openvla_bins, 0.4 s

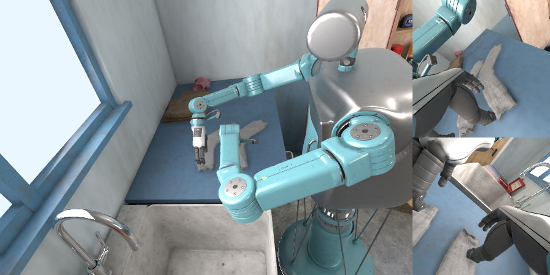R -10 80 1075, 17 77 61, -20 63 -75, 58, tips 15 10 125, 21 84 125, 4 83 125. L 123 64 1029, 17 74 65, 5 65 -76, 58, tips 15 -10 124, 21 -83 125, 4 -83 126. Base. Camera 1634, -17 -78 -61

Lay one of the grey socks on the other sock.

146 90 156 134 155 149 155 128 128 128 128 128 128 128 128 128 121 128 127 128 130 130 154 128 128 128 128 128 128 128 128 128 128 128 128
